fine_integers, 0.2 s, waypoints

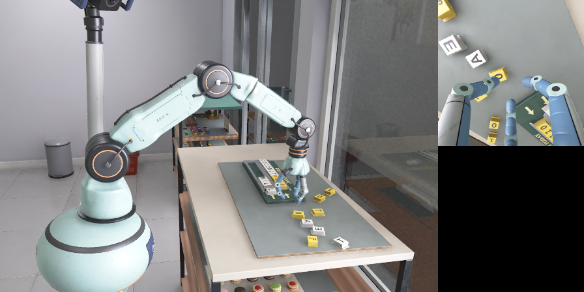R 596 74 80, -5 0 -100, -30 95 1, 46, tips 0 -31 147, 26 15 147, -27 16 147. Base. Camera 102 -1073 658, 19 93 -31, 98 -20 1
59615,7377,8001,4737,-30575,-113,4565,0,-3125,14707,2618,1517,14665,-2677,1557,14663,0,0,0

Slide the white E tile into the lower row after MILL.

60957,1496,7200,3816,-30845,30,4572,0,-3134,14706,2632,1514,14660,-2662,1558,14669,-2,-8,1
